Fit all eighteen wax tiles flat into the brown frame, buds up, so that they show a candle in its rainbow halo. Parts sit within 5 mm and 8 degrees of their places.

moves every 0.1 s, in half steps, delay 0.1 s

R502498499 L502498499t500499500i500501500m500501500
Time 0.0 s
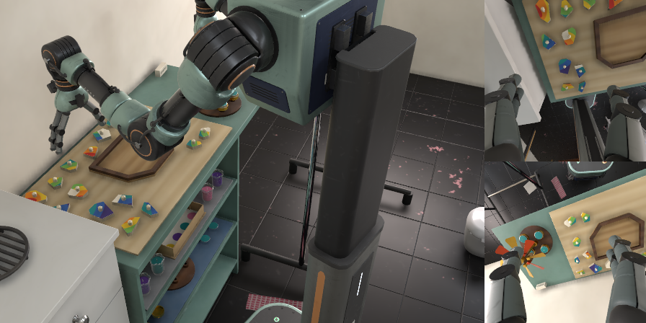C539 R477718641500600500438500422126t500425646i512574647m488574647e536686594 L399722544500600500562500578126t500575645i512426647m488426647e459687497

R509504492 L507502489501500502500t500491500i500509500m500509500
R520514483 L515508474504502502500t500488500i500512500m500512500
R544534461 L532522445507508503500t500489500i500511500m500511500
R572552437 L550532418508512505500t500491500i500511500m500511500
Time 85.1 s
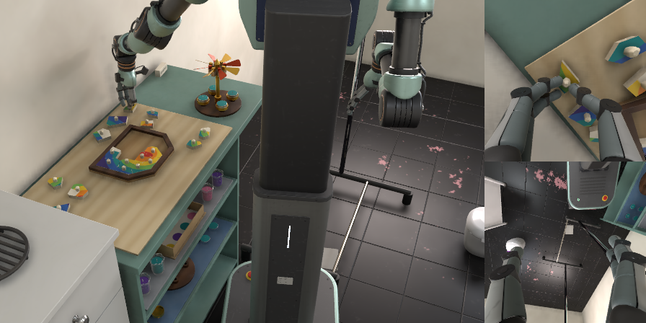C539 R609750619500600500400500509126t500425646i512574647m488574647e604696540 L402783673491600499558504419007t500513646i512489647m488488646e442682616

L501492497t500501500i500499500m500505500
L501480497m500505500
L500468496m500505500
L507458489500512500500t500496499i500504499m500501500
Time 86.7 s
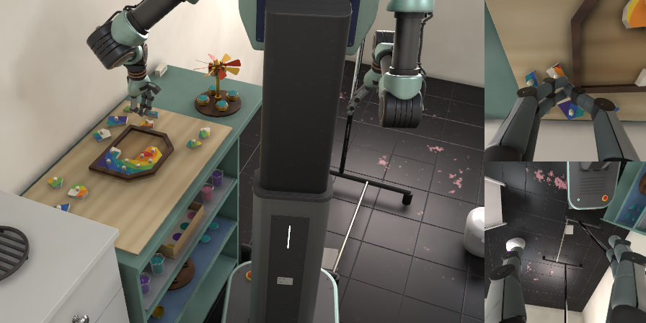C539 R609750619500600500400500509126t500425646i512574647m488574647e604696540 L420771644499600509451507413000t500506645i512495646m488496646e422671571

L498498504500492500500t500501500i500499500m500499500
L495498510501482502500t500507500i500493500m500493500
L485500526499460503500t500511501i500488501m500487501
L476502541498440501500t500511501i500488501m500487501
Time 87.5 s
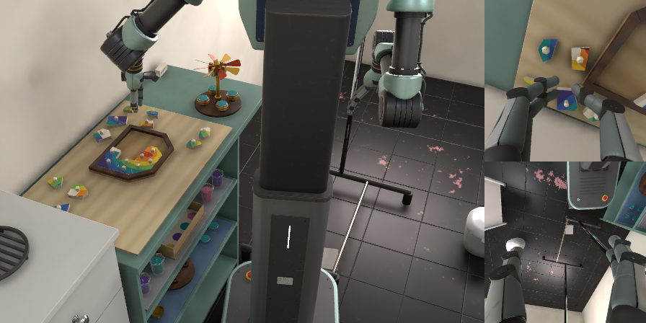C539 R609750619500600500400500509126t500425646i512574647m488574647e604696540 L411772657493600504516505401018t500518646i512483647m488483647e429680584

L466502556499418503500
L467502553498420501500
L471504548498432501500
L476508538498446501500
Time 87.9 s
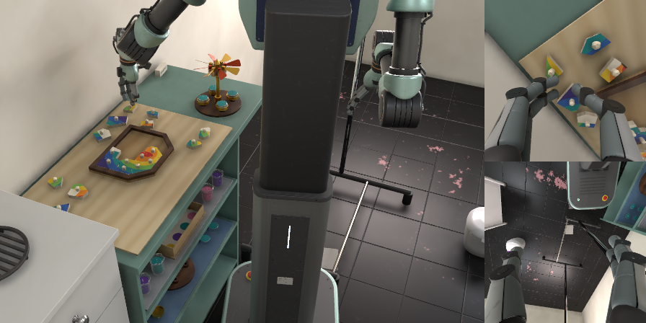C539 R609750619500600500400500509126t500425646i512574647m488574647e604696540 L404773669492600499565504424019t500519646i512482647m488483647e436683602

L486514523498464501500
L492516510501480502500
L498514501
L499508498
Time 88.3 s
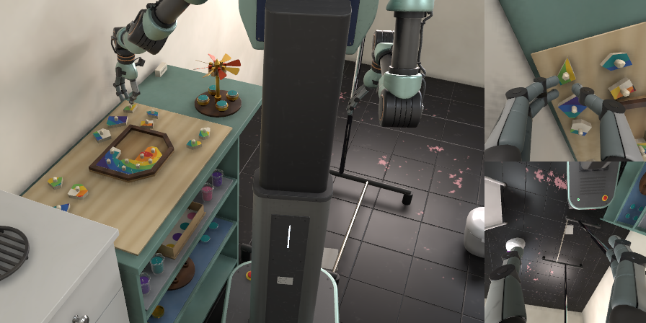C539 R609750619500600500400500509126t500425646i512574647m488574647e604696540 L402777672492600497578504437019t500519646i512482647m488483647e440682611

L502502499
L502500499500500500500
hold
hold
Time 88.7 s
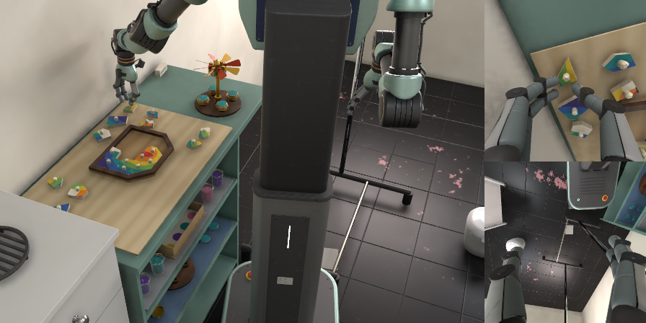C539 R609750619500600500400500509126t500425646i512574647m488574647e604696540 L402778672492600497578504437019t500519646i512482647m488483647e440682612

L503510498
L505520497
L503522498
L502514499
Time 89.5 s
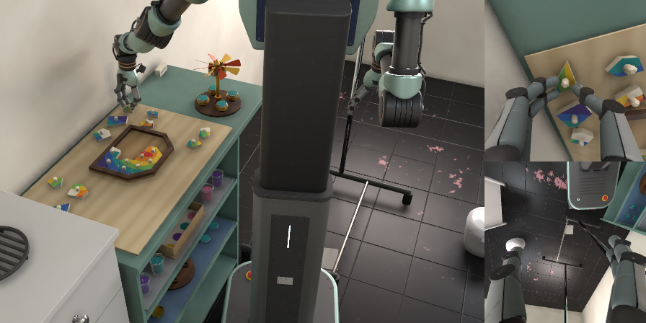C539 R609750619500600500400500509126t500425646i512574647m488574647e604696540 L402783672492600497578504437019t500519646i512482647m488483647e443682617

L501498497t500494500i500505500m500506500
hold
Lt500494500i500505500
L502498499t500494500i500505500m500506500
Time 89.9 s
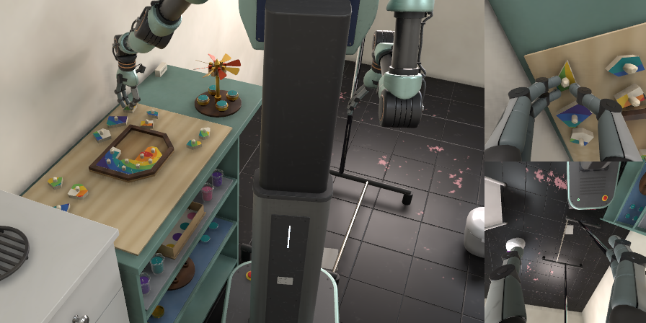C539 R609750619500600500400500509126t500425646i512574647m488574647e604696540 L402783672492600497578504437009t500513646i512487647m488488647e443682617

Lt500494500i500505500m500506500
L501492497t500499500i500501500m500506500
L501480497t500497499i500502499m500501499
L501468497500502500500t500495498i500505498m500501499
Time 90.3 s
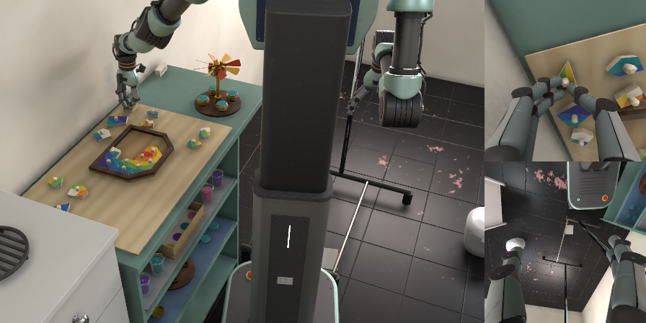C539 R609750619500600500400500509126t500425646i512574647m488574647e604696540 L402781672492600497577504437004t500511646i512487647m488493647e442682615

L506458487500512500500t500495498
L515454474501526502500t500495498m500502499
L529462452501546502500
L540472438502564499500
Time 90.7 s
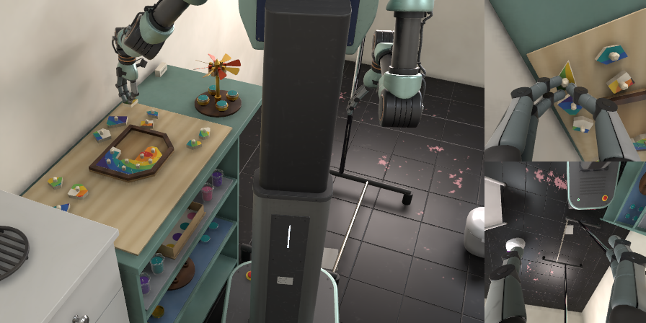C539 R609750619500600500400500509126t500425646i512574647m488574647e604696540 L405774668490600499565505425002t500510646i512487647m488494646e436683600

L548482426502580499500
L552488421503590498500
L555496417503592498500
L555498417501592497500
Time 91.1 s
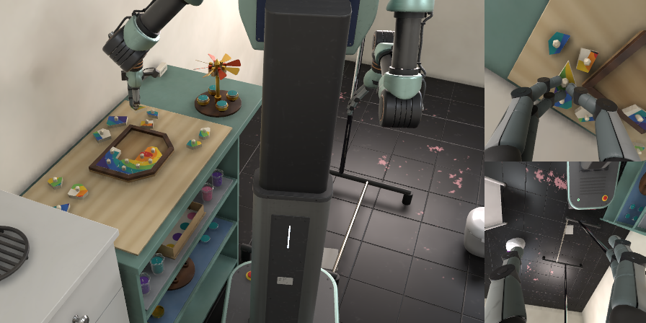C539 R609750619500600500400500509126t500425646i512574647m488574647e604696540 L415771652492600506511507401001t500510646i512487647m488495645e427678578

L554500415501594497500
L554498415501596497500
L554498415501594497500
L554498415501594497500
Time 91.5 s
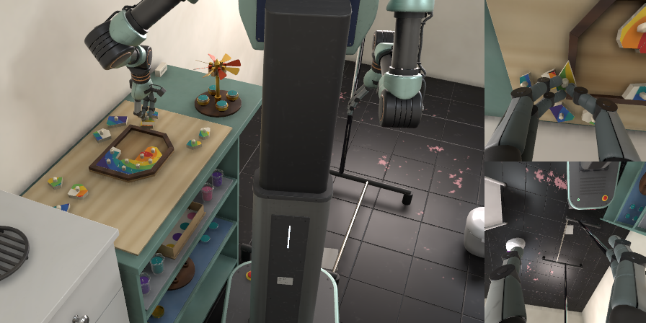C539 R609750619500600500400500509126t500425646i512574647m488574647e604696540 L426771635499600509448507415001t500510646i512487647m488495645e421667565

L554498415500594496500
L551498419500592496500
L544504431498582497500
L535510443499566498500
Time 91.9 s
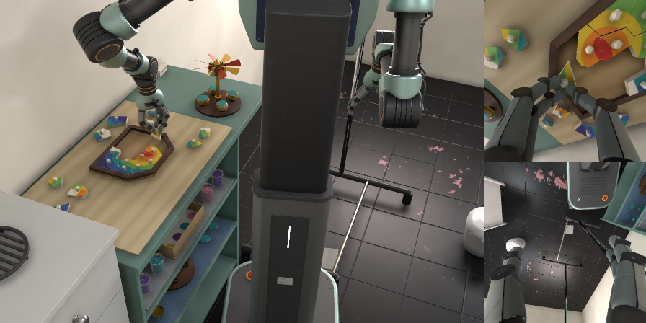C539 R609750619500600500400500509126t500425646i512574647m488574647e604696540 L436772619507600507408509463001t500510646i512487647m488495645e418660558

L525518461499544498500
L514524477500524500500
L506522491500510500500
L503514498
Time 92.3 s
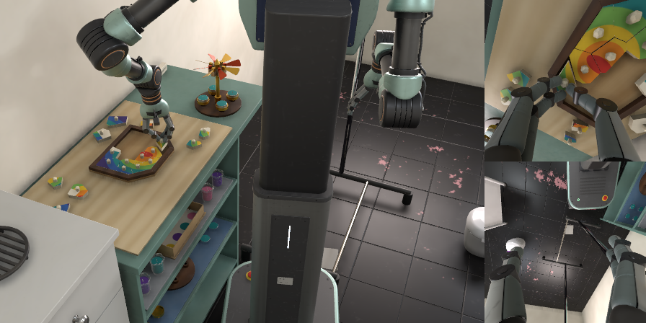C539 R609750619500600500400500509126t500425646i512574647m488574647e604696540 L440776613509599506402509484001t500510646i512487647m488495645e423664553

hold
hold
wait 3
L503500501
hold
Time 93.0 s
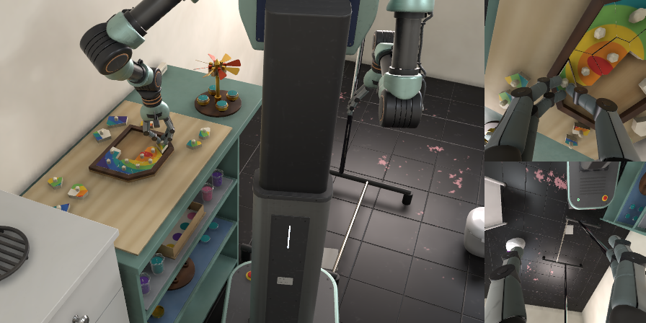C539 R609750619500600500400500509126t500425646i512574647m488574647e604696540 L440777613509599505402510484001t500510646i512487647m488495645e424665553

hold
L500498500
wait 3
L502500499500502500500
hold
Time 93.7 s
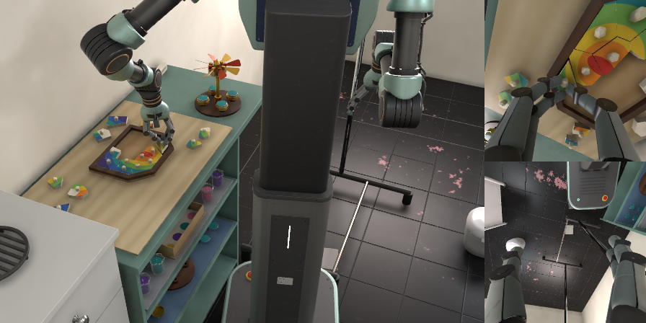C539 R609750619500600500400500509126t500425646i512574647m488574647e604696540 L439777613509599505402510485001t500510646i512487647m488495645e424665553

L503502501
hold
hold
hold
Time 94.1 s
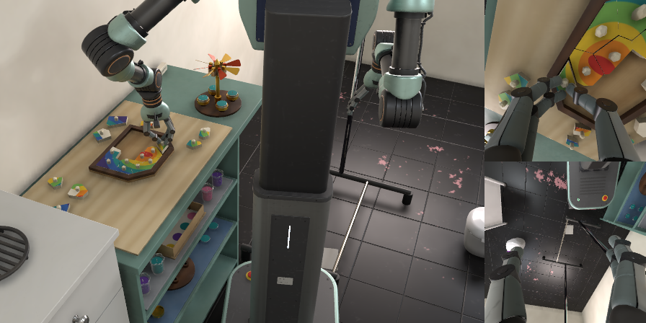C539 R609750619500600500400500509126t500425646i512574647m488574647e604696540 L440778613509599505402510485001t500510646i512487647m488495645e424666553

Lt500497499i500506498
L500500500
L502506499
L502510499501500497500
L503510498502502499500
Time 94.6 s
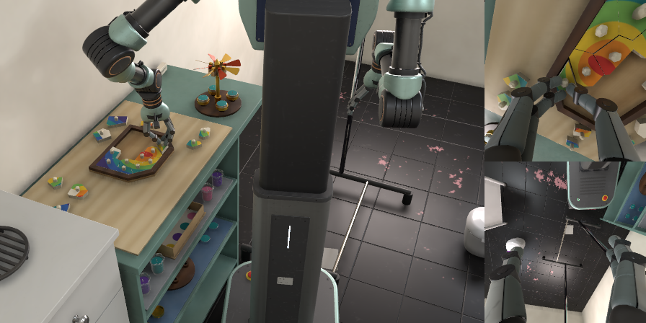C539 R609750619500600500400500509126t500425646i512574647m488574647e604696540 L440779613510599505402510485002t500510646i512487647m488495645e425667552

L505508497
L504506495500502500500
L501504497
L500502500
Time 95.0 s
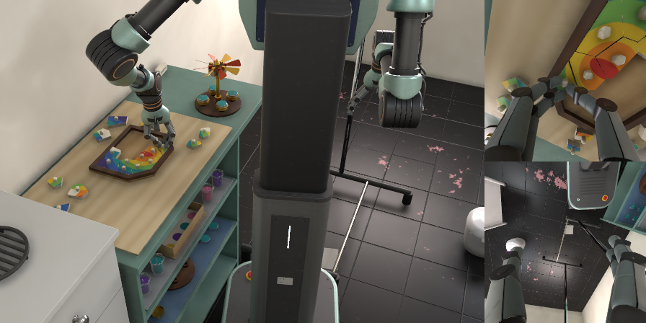C539 R609750619500600500400500509126t500425646i512574647m488574647e604696540 L440781613510599506402511486002t500510646i512487647m488495645e427668552

hold
hold
Lt500498499i500503499
L502502499t500501500i500501500
Lt500502500i500498500m500498500
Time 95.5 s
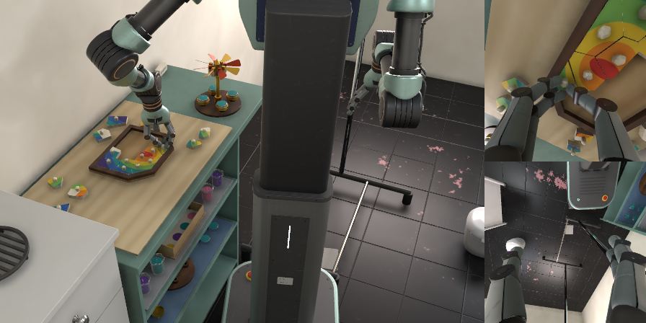C539 R609750619500600500400500509126t500425646i512574647m488574647e604696540 L440781613510599506401511486002t500510646i512487648m488495645e427669552

Lt500503500i500497500m500497500
L500500500t500505500i500496499m500495500
L500494500t500510500i500493499m500491500
L500480500t500510501i500496500m500491501
L503466501500498500500t500506500i500499500
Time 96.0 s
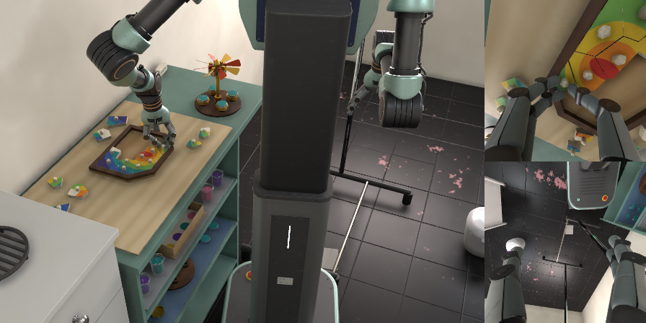C539 R609750619500600500400500509126t500425646i512574647m488574647e604696540 L440780613510599506402511486014t500516645i512482647m488489645e426667552

L511462503501488502500t500501500m500496501
L525466506499474503500
L546480514500446504500
L566492523500424504500t500499500m500499500
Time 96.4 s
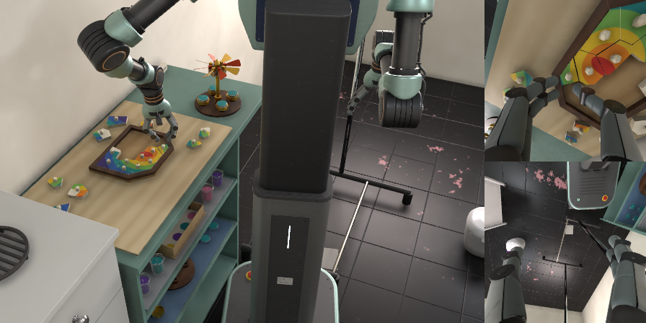C539 R609750619500600500400500509126t500425646i512574647m488574647e604696540 L443774614508599507404509474019t500519646i512482647m488484646e424664552

L579498529501408506500
L579498529500406507500
L570502525499418506500
L552508520498436504500
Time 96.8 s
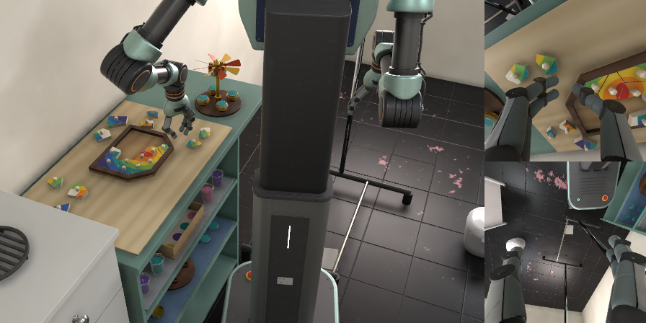C539 R609750619500600500400500509126t500425646i512574647m488574647e604696540 L458774619498600509438506422019t500519646i512482647m488483646e444681545

L531516512499462503500
L516518507498478501500
L506516501
L500510500500498500500
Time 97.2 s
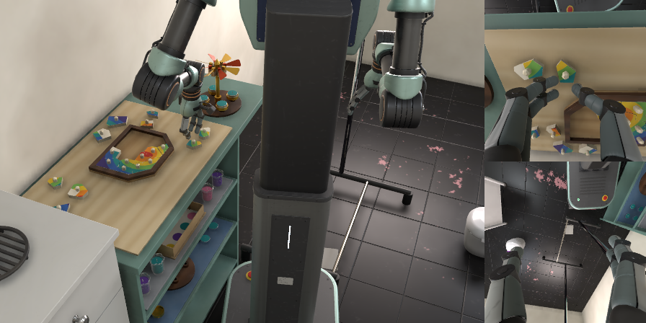C539 R609750619500600500400500509126t500425646i512574647m488574647e604696540 L464777622495600507459504409019t500519646i512482647m488483646e454687546

hold
hold
L502500499
hold
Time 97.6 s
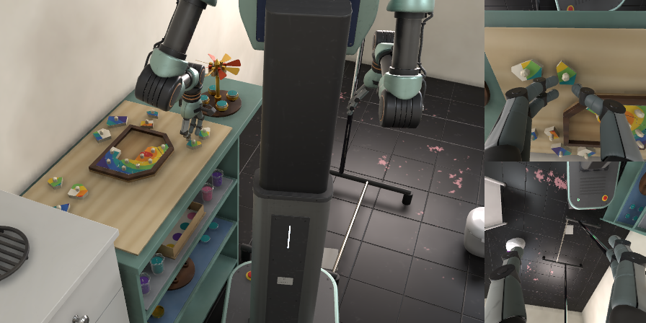C539 R609750619500600500400500509126t500425646i512574647m488574647e604696540 L463778622495600507459504409019t500519646i512482647m488483646e454687546

hold
L500510500
L502522499
L502524499
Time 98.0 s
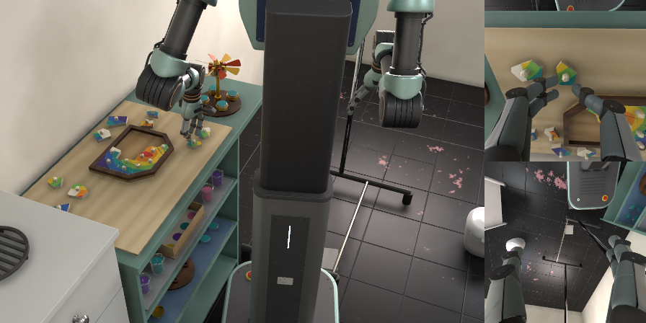C539 R609750619500600500400500509126t500425646i512574647m488574647e604696540 L463779622495600507459504409019t500519646i512482647m488483646e455688547

L503516501
L500508500
hold
hold
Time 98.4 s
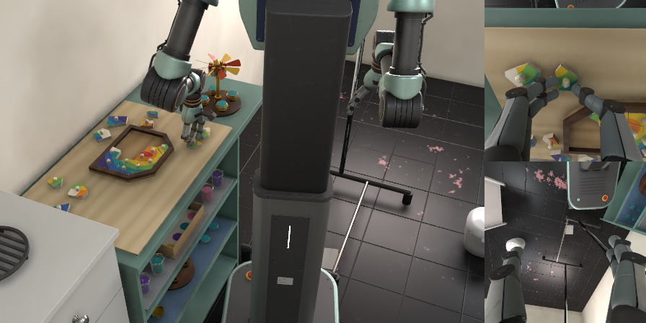C539 R609750619500600500400500509126t500425646i512574647m488574647e604696540 L464783622495600507459504409019t500519646i512482647m488483646e457689547

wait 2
L500500500t500496500i500505500m500504500
L500502500t500495500i500506500
Lt500495500m500504500
Lt500495500i500506500m500505500
